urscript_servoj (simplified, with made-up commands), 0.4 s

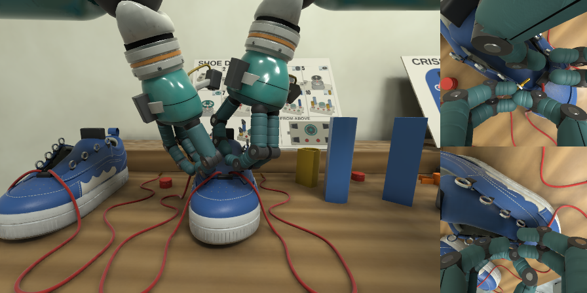R joints 110 56 -70 119 -96 74 53, 465 -15 88, 18 29 -94, -78 -54 -32, 8, tips 0 -13 129, 12 12 130, -12 12 130. L joints 108 58 -73 125 -108 75 -48, 469 31 70, 33 -25 -91, -78 -62 -11, 0, tips 0 7 129, 12 -5 131, -12 -3 130. Torso joints 378. Base. Head 0 10. Camera 188 -1 158, 98 0 -17, 0 -100 0
right: servoj([1.9221, 0.9812, -1.2228, 2.0721, -1.6684, 1.2835, 0.9221])
right: rq_move(238)
right: set_thumb([0.000, -0.013, 0.129])
right: set_index([0.012, 0.012, 0.130])
right: set_middle([-0.012, 0.012, 0.130])
left: servoj([1.8918, 1.0075, -1.2676, 2.1900, -1.8932, 1.3010, -0.8327])
left: rq_move(255)
left: set_thumb([0.000, 0.007, 0.129])
left: set_index([0.012, -0.005, 0.131])
left: set_middle([-0.012, -0.003, 0.130])
set_torso([0.378])
set_base([0.000, 0.000, 0.0000])
set_head([-0.0005, 0.1746])

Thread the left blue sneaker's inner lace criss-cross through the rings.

right: servoj([1.9465, 0.9058, -1.2521, 2.0110, -1.6800, 1.3264, 0.9488])
right: rq_move(248)
right: set_thumb([0.000, -0.010, 0.128])
right: set_index([0.012, 0.009, 0.129])
right: set_middle([-0.012, 0.009, 0.129])
left: servoj([1.7516, 1.1334, -1.1857, 2.2021, -1.8365, 1.0380, -0.9989])
left: set_thumb([0.000, 0.005, 0.128])
left: set_index([0.012, -0.001, 0.129])
left: set_middle([-0.012, -0.002, 0.129])
set_base([0.000, 0.000, -0.0002])
set_head([0.0019, 0.1752])
